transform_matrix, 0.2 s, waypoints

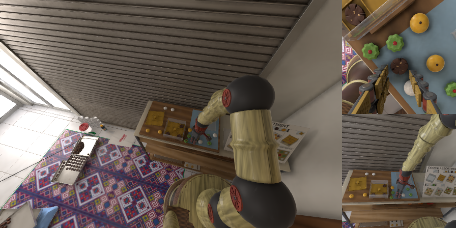R 430 62 49, -1 0 -100, 77 -63 -1, 39. Base. Camera 35 182 945, 56 9 -83, 15 -99 -1
matrix: 0.634 0.773 -0.006 0.430 0.773 -0.634 0.001 0.062 -0.003 -0.005 -1.000 0.049; gripper: 0.039
base: 0.000 0.000 0.000

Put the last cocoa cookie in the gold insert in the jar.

matrix: 0.634 0.774 -0.006 0.430 0.774 -0.634 0.001 0.062 -0.003 -0.006 -1.000 0.049; gripper: 0.025
